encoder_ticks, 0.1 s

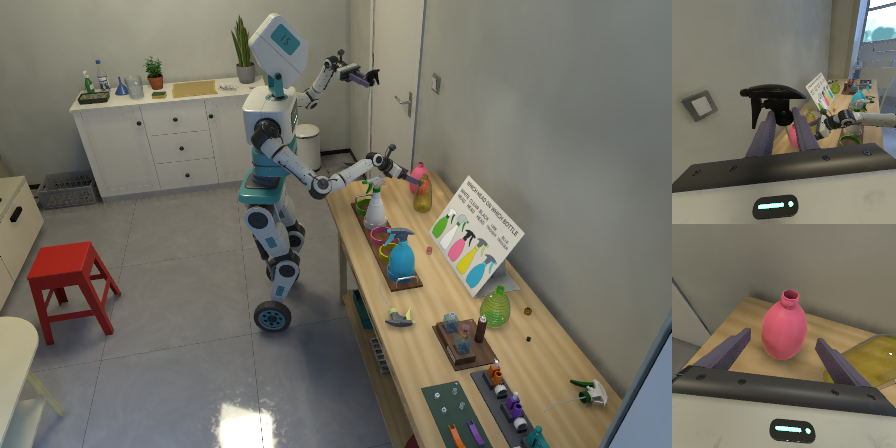R joints 50 21 -54 80 -148 46 22, 699 -42 93, 73 39 -56, 47 -88 0, 121. L joints 35 59 9 127 -91 64 5, 486 226 457, 75 -63 -19, -65 -76 1, 31. Torso joints 380. Base. Camera 466 -2089 1239, -6 82 -57, 100 6 -2
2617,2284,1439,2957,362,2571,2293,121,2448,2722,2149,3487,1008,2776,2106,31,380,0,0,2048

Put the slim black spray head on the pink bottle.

2643,2216,1425,2813,376,2501,2250,121,2448,2722,2150,3487,1009,2776,2105,25,380,0,0,2048
